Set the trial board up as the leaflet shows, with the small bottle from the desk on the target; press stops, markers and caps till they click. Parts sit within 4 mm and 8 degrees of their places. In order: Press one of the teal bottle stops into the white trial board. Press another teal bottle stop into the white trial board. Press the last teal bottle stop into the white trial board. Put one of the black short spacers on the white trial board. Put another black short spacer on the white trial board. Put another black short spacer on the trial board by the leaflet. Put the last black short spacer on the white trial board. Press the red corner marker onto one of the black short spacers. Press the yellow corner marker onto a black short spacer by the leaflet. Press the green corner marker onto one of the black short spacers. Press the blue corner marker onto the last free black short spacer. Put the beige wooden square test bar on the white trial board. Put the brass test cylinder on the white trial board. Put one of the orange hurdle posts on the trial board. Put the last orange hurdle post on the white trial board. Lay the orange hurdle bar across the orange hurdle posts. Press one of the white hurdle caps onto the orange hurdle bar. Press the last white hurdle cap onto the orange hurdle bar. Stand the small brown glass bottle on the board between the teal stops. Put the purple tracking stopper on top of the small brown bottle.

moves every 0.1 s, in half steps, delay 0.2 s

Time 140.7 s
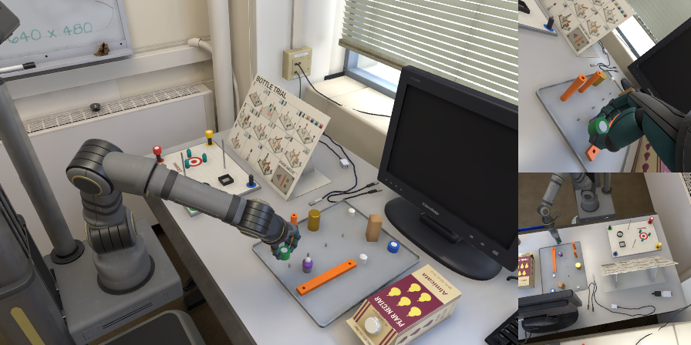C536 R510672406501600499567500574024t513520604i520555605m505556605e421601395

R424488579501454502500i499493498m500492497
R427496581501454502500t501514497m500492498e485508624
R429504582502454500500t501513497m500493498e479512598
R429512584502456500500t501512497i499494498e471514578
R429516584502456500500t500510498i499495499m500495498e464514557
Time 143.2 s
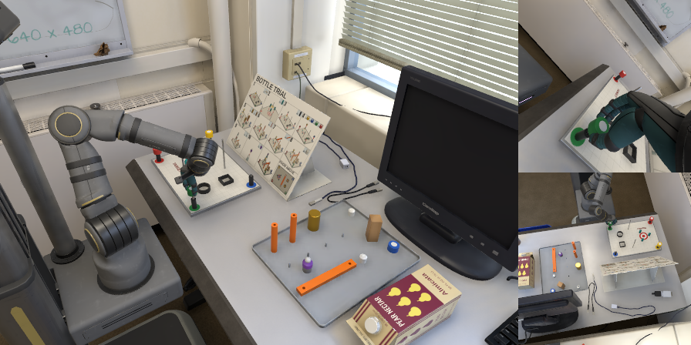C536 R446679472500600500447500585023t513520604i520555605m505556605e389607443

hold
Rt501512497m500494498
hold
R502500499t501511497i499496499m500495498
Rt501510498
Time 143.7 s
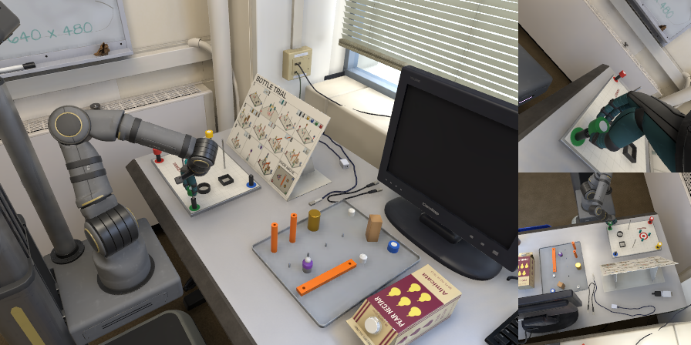C536 R446679472500600500447500585022t513521604i520554605m505556605e389607443

hold
R502500499
Rt501511498
hold
hold
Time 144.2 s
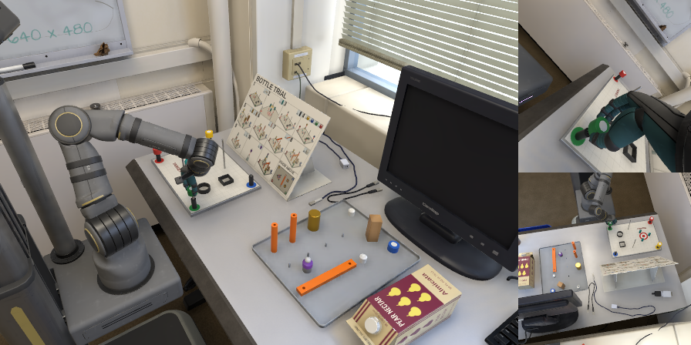C536 R446679471500600500447500585023t513520604i520555605m505556605e389607443

R500504498
R501510496t500509498m500495499
R501514496t500508498i500497499m500496499
R500514498t500507498
R502510500t500506499m500496499
Rt500507499
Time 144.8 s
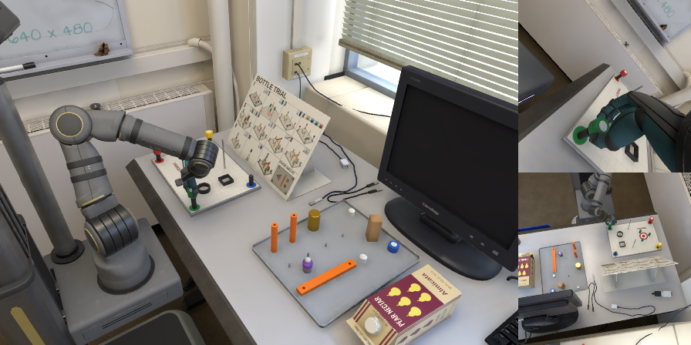C536 R446681471500600500447500585023t513520604i520555605m505556605e390607443

Rt501511497i499496499m500495498
Rt501515496i499494499m500493498
R502502499
Rt501511498i499494499m499493498
Rt501508499i499495499m499494498
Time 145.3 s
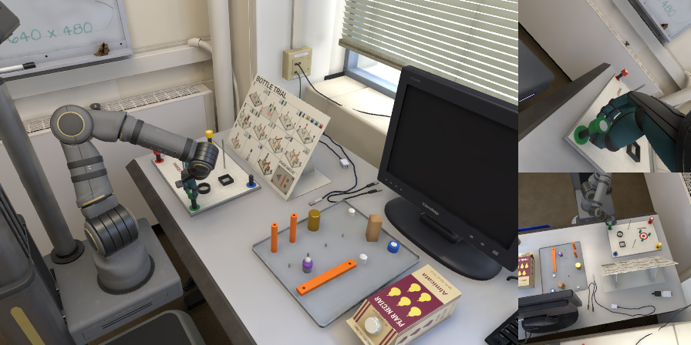C536 R446682471500600500447500585022t513521604i520555605m506556605e391606443

Rt501506499i499496499m500495498
Rt500505499i499497499m500496499
Rt500504499i499498499m500497499
Rt500503499
Rt500506498i499496499m500495498
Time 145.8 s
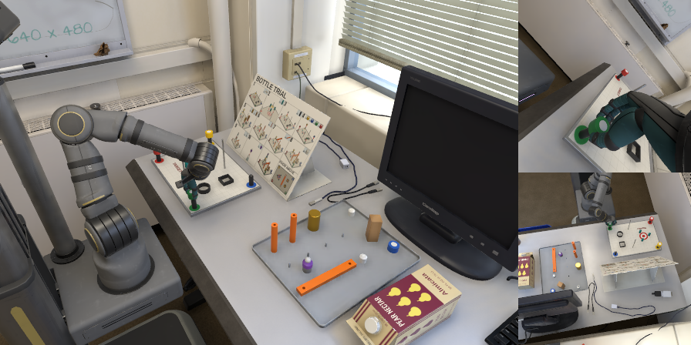C536 R446682471500600500447500585023t513521604i520555605m505556605e391606443

R500504498t501516496i499492498m500491497
R502510499t502527491i498486496m500486494
R503514497t504535484i498482493m499482491
R502518499t503528489i498485495m499485493e509500506
R500522498t502524491i498487496m499486494
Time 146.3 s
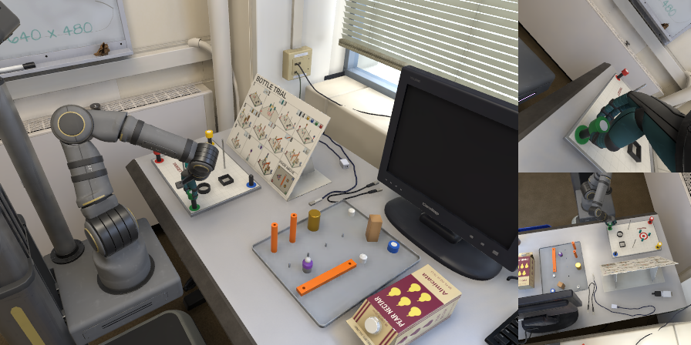C536 R446683471500600500447500585021t513522604i520555605m506556605e391606443

R500524498t503527489i497486495m500484493
Rt503531487i497485495m500484493
Rt504534485i497483494m499483493
hold
hold
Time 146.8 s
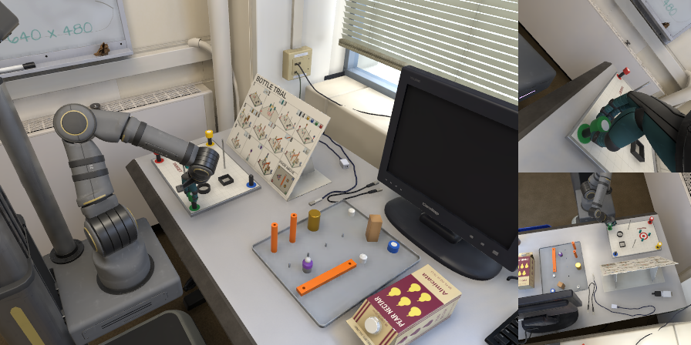C536 R446685471500600501447500585020t513523604i520554605m506556604e393606443

R502504499
R502490499
R502490499
R502492499
hold
